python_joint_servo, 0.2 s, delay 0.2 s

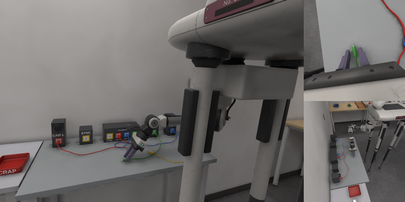R joints 53 75 -106 137 71 -56 -4, 539 228 21, 1 58 -82, 100 -3 -1, 26. Torso joints 656. Base. Camera -228 430 468, 91 -38 -18, -38 -92 6
arm.servo_j([0.933, 1.303, -1.842, 2.383, 1.236, -0.972, -0.068])
arm.gripper.move(0.026)
torso.move(0.656)
base.move(0.000, 0.000, 0.000)

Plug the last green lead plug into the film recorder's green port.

arm.servo_j([0.928, 1.299, -1.854, 2.376, 1.225, -0.969, -0.065])
